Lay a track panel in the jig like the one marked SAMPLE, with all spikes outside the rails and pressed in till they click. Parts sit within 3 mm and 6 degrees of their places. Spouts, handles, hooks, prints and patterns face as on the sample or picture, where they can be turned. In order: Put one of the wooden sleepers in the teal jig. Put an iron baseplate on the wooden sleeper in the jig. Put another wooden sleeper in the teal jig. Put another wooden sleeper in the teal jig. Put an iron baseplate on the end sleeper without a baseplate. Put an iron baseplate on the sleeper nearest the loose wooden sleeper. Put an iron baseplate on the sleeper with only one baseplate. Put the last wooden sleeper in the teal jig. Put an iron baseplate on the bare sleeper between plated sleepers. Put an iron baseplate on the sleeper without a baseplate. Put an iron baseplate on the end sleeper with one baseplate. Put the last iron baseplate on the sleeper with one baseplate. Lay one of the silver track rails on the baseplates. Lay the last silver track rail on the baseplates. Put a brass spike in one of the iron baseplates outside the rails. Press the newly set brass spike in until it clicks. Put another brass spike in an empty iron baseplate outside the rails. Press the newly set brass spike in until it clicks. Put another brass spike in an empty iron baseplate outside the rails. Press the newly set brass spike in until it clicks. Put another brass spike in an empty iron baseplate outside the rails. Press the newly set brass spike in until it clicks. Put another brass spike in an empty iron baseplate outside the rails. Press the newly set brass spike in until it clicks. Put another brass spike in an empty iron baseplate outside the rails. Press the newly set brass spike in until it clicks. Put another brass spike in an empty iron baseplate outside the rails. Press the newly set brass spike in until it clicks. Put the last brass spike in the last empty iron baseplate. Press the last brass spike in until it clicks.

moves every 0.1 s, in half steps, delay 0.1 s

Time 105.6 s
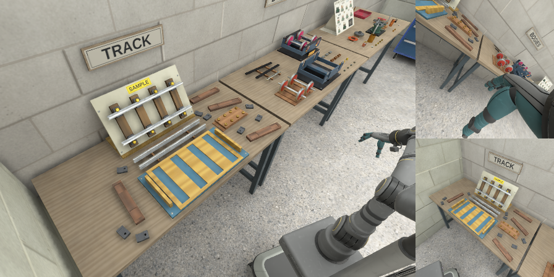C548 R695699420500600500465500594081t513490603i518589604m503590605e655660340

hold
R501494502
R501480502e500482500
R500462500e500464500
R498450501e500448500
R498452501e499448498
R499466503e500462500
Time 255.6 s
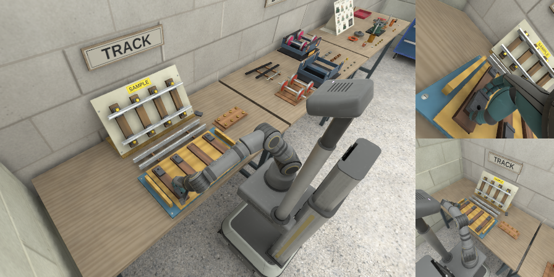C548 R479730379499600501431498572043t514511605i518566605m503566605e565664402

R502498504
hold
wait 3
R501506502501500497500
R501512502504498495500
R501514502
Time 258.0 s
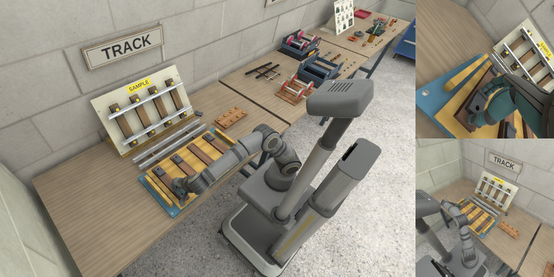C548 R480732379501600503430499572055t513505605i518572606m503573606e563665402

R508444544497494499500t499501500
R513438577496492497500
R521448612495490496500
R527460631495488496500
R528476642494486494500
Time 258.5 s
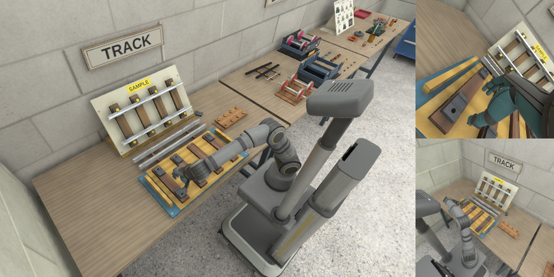C548 R481722388502600501428501569057t513505605i518574606m503574606e570660407

R528486647494486494500
R528492649494486494500
R529496648495488496500
R529498648495488496500
R528500649495488496500
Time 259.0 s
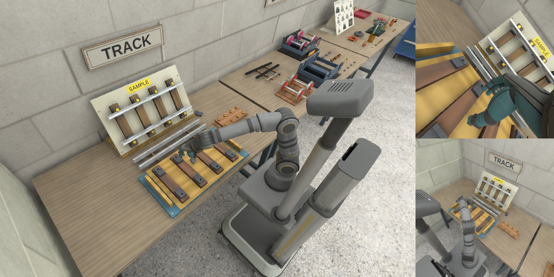C548 R487719417506600498421506561057t513505605i518574606m503574606e583654414

R527500648494488494500
R528498649494486494500
R528498649496486493500
R528500649497486495500
R527500648497486495500
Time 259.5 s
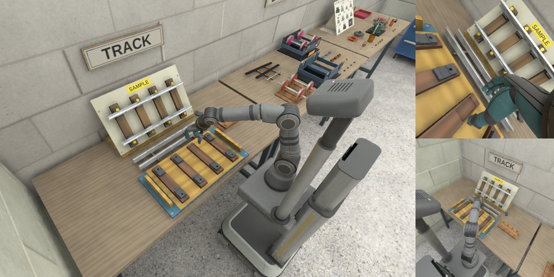C548 R493719450511599494416512553057t513505605i518574606m503574606e586654421

R527500648497486495500
R527500648496486493500
R529500648496488493500
R528502647496488493500
R528506647497488495500e476546589
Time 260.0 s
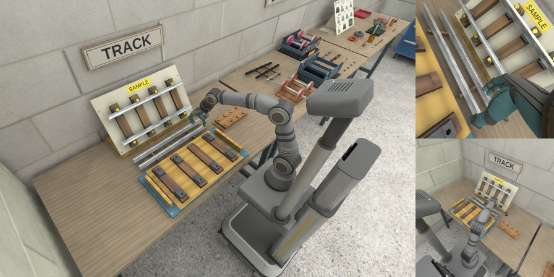C548 R498719477515599493413517546057t513505605i518574606m503574606e582657431

R527514645497486495500
R526524643497486495500
R526540634497486495500
R521556616497488495500
R516564583498492496500
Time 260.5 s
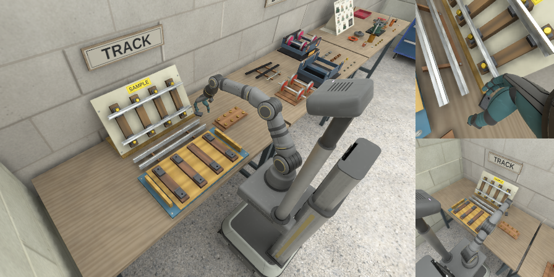C548 R504722506520598492409522537057t513505605i518574606m503574606e576669449

R508560548498494496500
R504540520
R501520506
hold
hold
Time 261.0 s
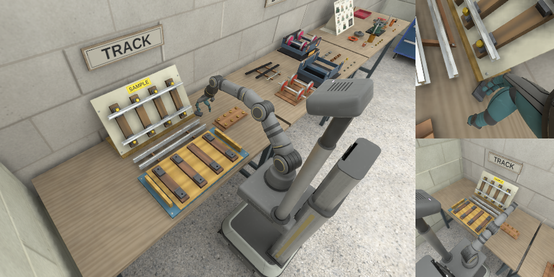C548 R506732517523597491409524532057t513505605i518574606m503574606e573679458

hold
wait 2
R501510497
R500518496503500501500
R500522496
R499520498
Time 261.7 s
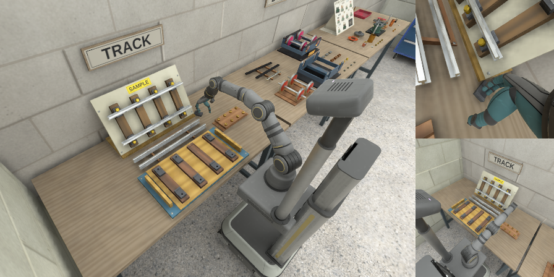C548 R506734516523597492408524532057t513505605i518574606m503574606e573679457

R500514500
R503510501
R506506499
R511504496
R519504489i499500500
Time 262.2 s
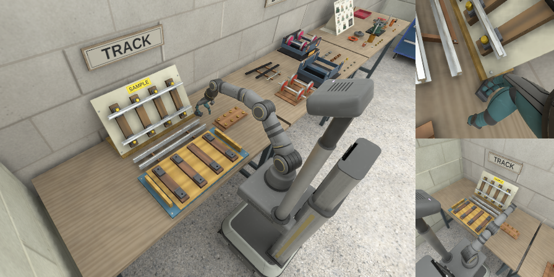C548 R506736516522597493408523533057t513505605i518574605m503574605e574678457

R526504486
R532504483m500499500
R533504482i500498500
R529504482
R525504486i500497500
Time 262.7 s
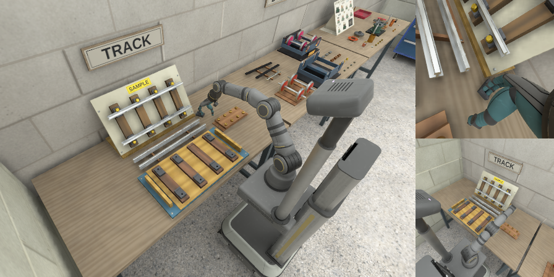C548 R511736513522597493408523533057t512505605i517575605m503574605e579672454

R516504491
Rm500500499
R504498498
R502490499i501498500
R503474501
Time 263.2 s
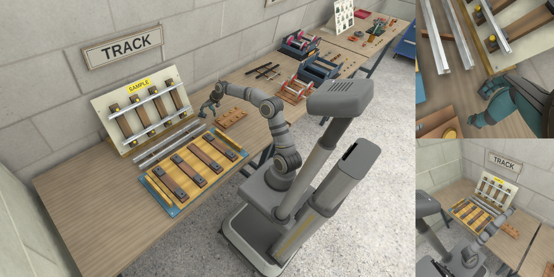C548 R513736512522597493408523533056t512505605i517573605m503573605e580670453

R501460502i501500500m500500501
R501464502i500501500
R500478500
hold
Ri500501500
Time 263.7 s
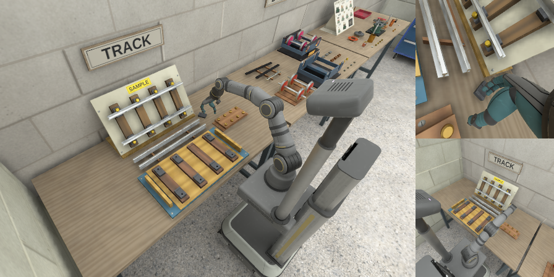C548 R513731512523597493408524533056t512505605i518573605m503574605e580669452

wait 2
R498490501
R495484503499500503500
R484490509504502511500
R471506514507500521500
R458520519510500531500
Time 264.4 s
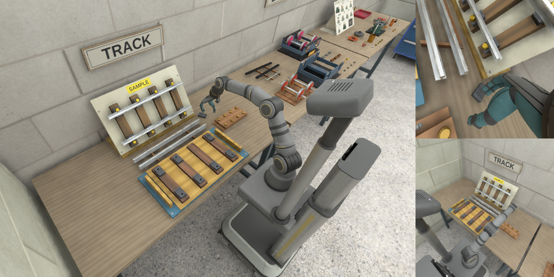C548 R512729512520598493408521533056t512505605i518574605m503574605e580669452

R453528522510500535500
R461528520509500529500
R474524514507500521500
R486516508504500511500
hold
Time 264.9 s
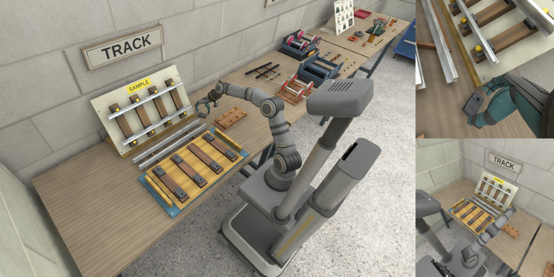C548 R503735516501600500406501533056t512505605i518574605m503574605e582671455

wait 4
R500500500
hold
hold
R500516500501500502500
R500530500
R500534500
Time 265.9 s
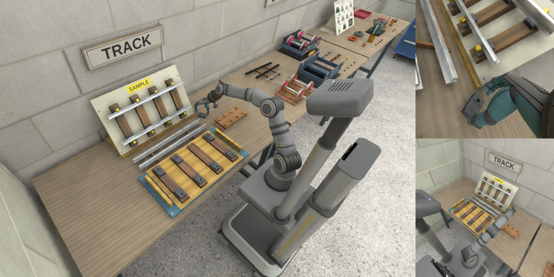C548 R503736516499600500406499533056t512505605i518574605m503574605e582671455

R500526500
R500516500
hold
hold
hold
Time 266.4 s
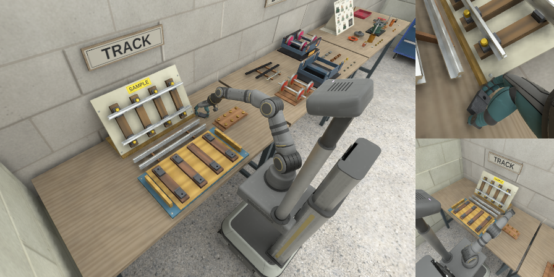C548 R503741516498600501406498534056t512505605i518574605m503574605e582672456

hold
Rt500504500i500494500m500495500
hold
Rt500504500m500495500
Rt500504500i500495500m500495500
Rt500504500i500495500m500495500
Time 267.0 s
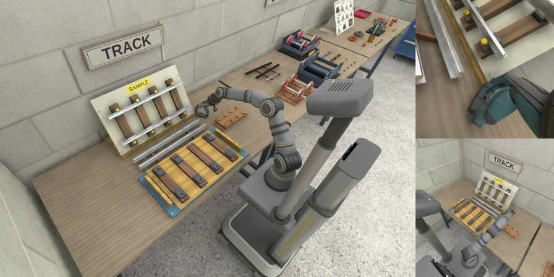C548 R503741516498600501406498534048t513508605i518568605m503569606e582673456

Rt500499500i500495500m500495500
Rt500505500i500498500m500499500
Rt501515498i499493499m500497499
Rt502526496i499488498m500494498
Rt502526495i499486497m500492498
Rt502526495i500483497m500490498
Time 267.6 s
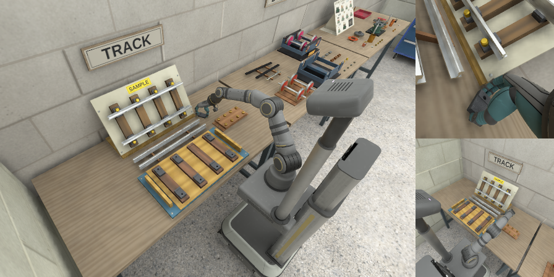C548 R503741516498600501406498534044t513510604i517566605m503566605e582673456

hold
R500496500
R500492500
R500482500
R500470500
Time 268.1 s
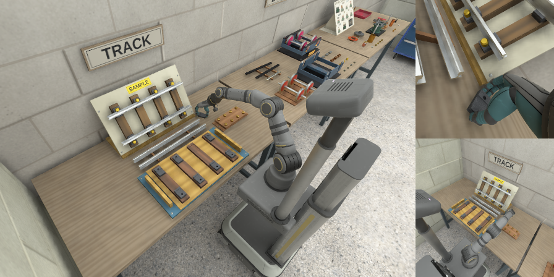C548 R503741516498600501406498534043t513510605i518565605m503566606e582672456

R501454497500504500500
R500434491500508500500
R498416471500512500500
R495406446500516500500
R489412414500518500500
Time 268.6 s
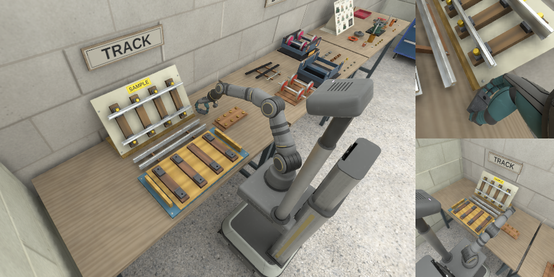C548 R502731515498600501407498537043t513510605i518565605m503565606e582669453

R487428389500520500500
R484450372500520500500t501527494
R483468366500522500500
R483482361498522501500
R482490359498522501500
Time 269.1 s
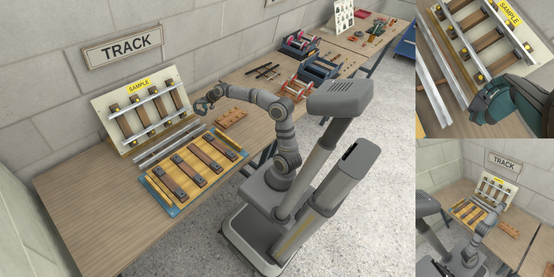C548 R499717490498600502414498550043t513510605i518565605m503566606e586656431

R481498358498522501500
R481504358499522498500
R482514359499522498500
R482524364500522500500
R484538381498522501500
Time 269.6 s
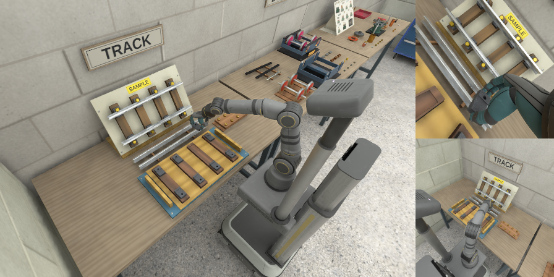C548 R495718464499600501421498562043t512510605i518565605m503566606e589653421

R488552404498518501500
R491556434498514501500
R493554463500510500500
R498540485
R500524496
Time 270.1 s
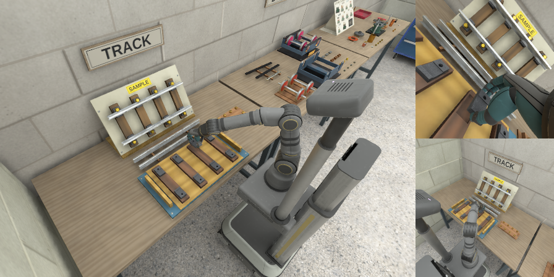C548 R493728445499600502430498571043t512510605i518565605m503566606e586653418

hold
hold
hold
hold
R499504503500502500500
R499510503
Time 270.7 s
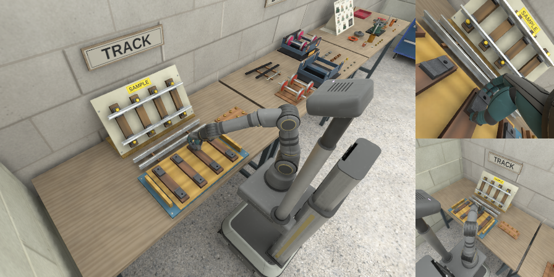C548 R493731445499600502430498572043t512510605i518565605m503566606e585654418

R499512503
R499510503500502500500
R501508502
R501506502
R501504502
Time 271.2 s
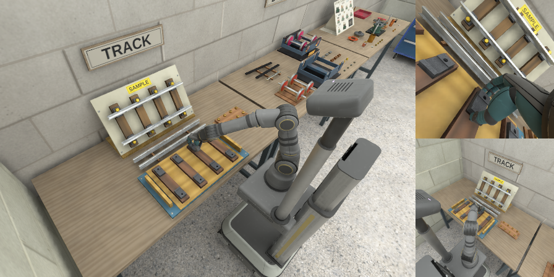C548 R492733445499600502431498573043t512510605i518565605m503566606e584654418

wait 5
R502500504
hold
hold
hold
R501502502t501520497i499487498m501492498
Rt500507500i500496500m500497500
Rt500499500i500501500m500501500
R501500502t500499500i500501500
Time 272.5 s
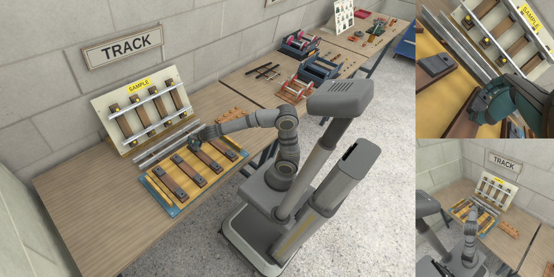C548 R493733445499600502431498573044t513510605i518566606m503566606e584654418

Rt500498500i500502500m500502500
R501498502t500498500i500502500m500502500
R501492502t500495500i500505500m500506500
R501484502t500494500i500506500m500507500
R501470502t500497500m500505500
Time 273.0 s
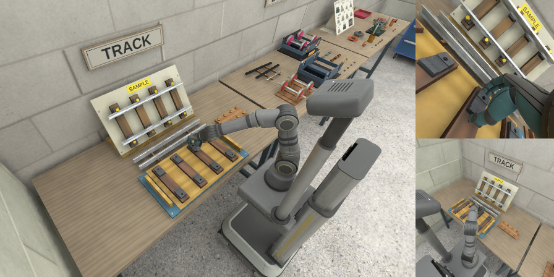C548 R493733445499600502431498573050t513506605i518569606m503569606e584654418

R501464502
R500470500t500501500
R500482500
Rt500501500
hold
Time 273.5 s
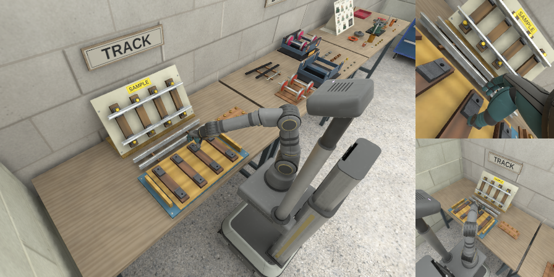C548 R493728445499600502431498573058t513504605i518574606m503574606e586653417

Rt500501500
hold
R496494505t500504500i500496500m500494500
R489486506t500510500i500490500m500489500
R466484512t500511500i500490500m500488500
R432490522t500511500i500489500m500488499
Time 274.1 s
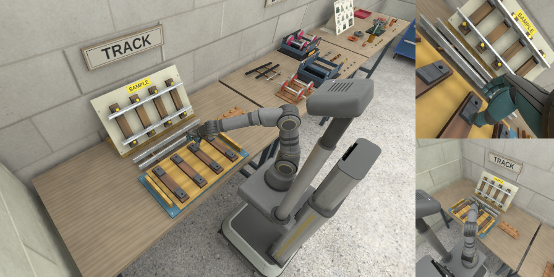C548 R492726445499600502431498573045t513510605i518568606m503567606e586653418

R401500532501498502500t500509499i500494499m500493499
R385508536t500503500i500494500
R395514533502498504500t500503500i500497500
R420520526t500501500i500498500m500499500
R450520516t501510498i499493498m500496499
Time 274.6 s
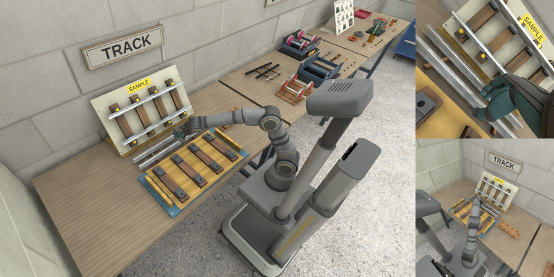C548 R471727451499600502431497572027t513519605i518558606m503558605e568662424

R475514509t500502500i500498500m500499500
Ri500501500
hold
R501498502
Rm500501500
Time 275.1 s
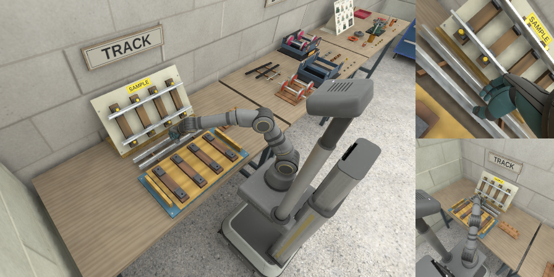C548 R468729452498600503431497572023t513521605i518558605m503557605e565665425

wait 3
R501498502
hold
hold
R500512500
R502526499
R502532499
R500526500
R501516502
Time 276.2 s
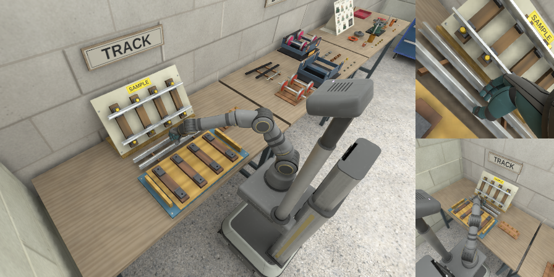C548 R468732452498600502431497572024t513521605i518558605m503558605e564665425

hold
hold
hold
hold
Rt500505500i500496500m500495500
hold
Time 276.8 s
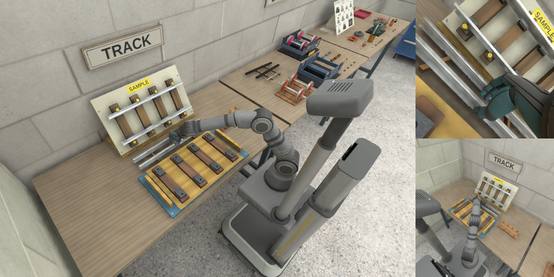C548 R468734452498600503431497572024t513521605i518558605m503558605e564665425

Rt500505500i500496500
Rt500505500i500495500m500495500
Rt500505500m500495500
Rt500505500i500495500m500495500
Rt499500500i500495500m500495500
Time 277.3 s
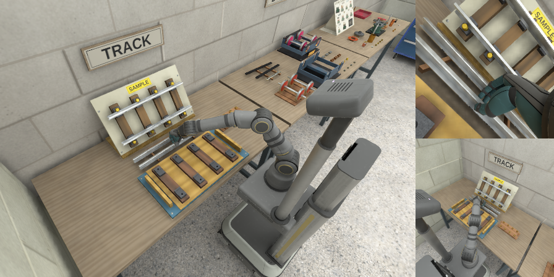C548 R468734452498600503431497572010t513528605i518551605m503550605e564665425

Rt500499500i500495500m500499500
Rt500502500i500499500
Rt501509498i500498499m500499499
Rt501515495i499495497m500496498
Rt501516494i499492497m500495498
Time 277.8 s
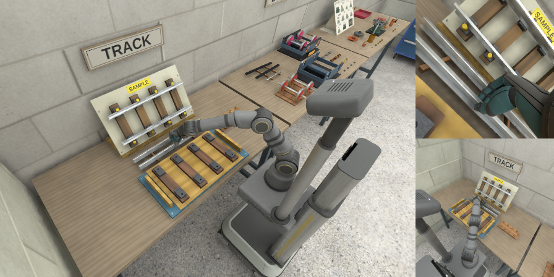C548 R468734452498600503431497572007t513529605i518548605m503549605e564665425

hold
Ri500491497m501494498
R501496502
R501490502
R501484502
R501474502
R505466497
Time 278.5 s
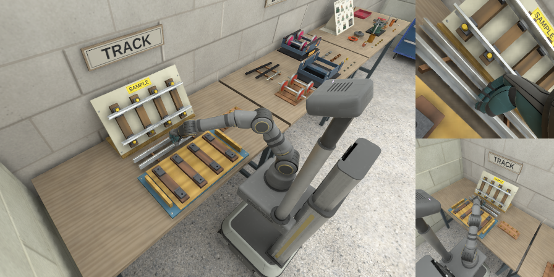C548 R468733452498600502431497572005t513531604i518548605m504548606e564665425

R513458491
R526456477
R541460462
R554468445
R566476434
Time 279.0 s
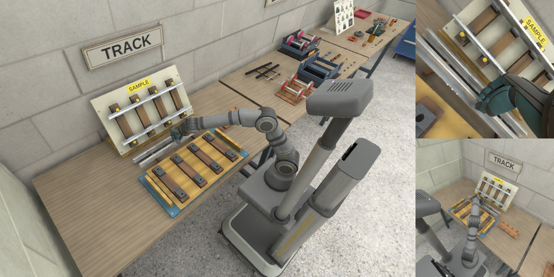C548 R471726449498600502431496572005t513531604i518548605m504548606e568662423

R576482426
R580488422
R582490421
R581492419
R582492421
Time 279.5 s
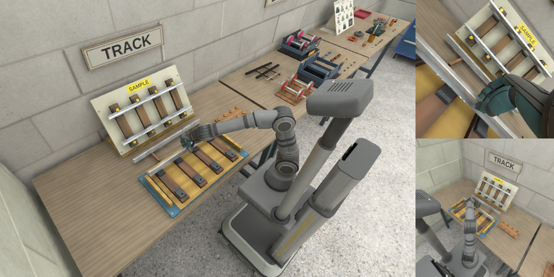C548 R485723434497600503431496572005t513531604i518548605m504548606e582654416

R582494421
R577494423
R572494428
R563494436t502513496m500493497
R555496447
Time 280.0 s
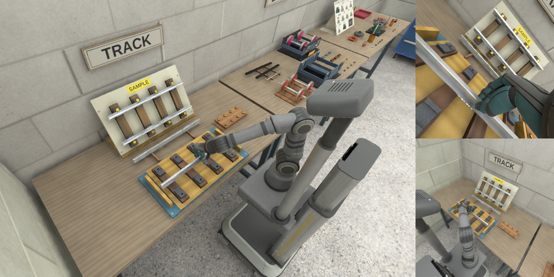C548 R501722418497600503431496572005t513531604i518548605m504548606e596651411

R541500459
R529506475
R516508487
hold
R502500499
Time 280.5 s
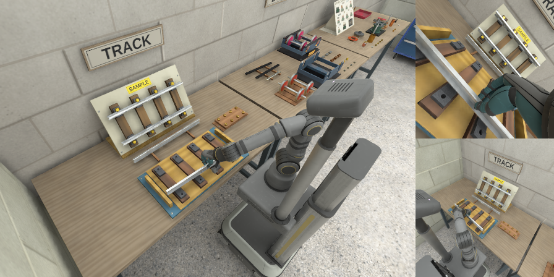C548 R509723409498600503431496572005t514530605i518548605m503547605e603651409

hold
hold
R501500502
R499502503498498501500
R499504503498494501500
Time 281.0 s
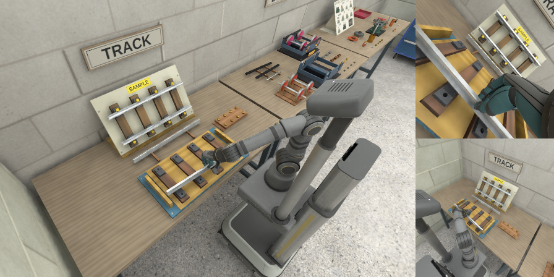C548 R509723409498600503431497572005t514530605i518548605m503547605e603651409

R499506503499492503500t500515495m500495497
R499506503499490503500
R498508501499490503500
R498506501498492501500
R500506500498494501500
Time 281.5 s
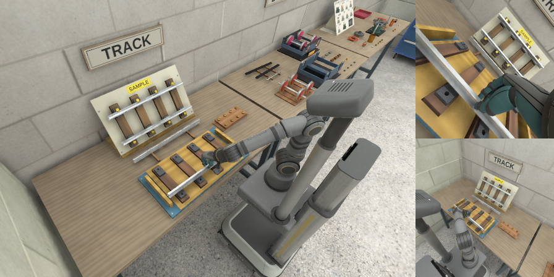C548 R509725409496600502427496568005t514530605i518548605m503547605e604651409

R501506502498496501500
R501508502
hold
hold
R501500502
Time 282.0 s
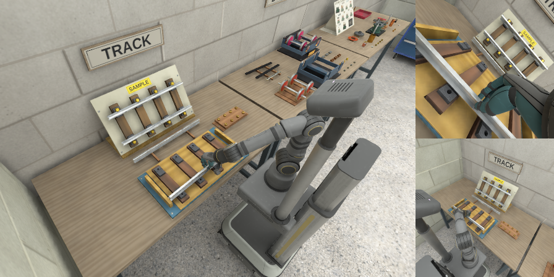C548 R509727409496600501425496566005t513530605i518548605m503547605e604651409

hold
hold
hold
hold
R501498502498502501500
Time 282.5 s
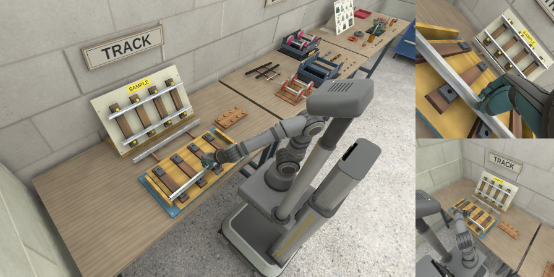C548 R509727409496600501425496566005t513530605i518548605m503547605e604651409

hold
R502498504498504501500
R502504504
R499508503
R499510503
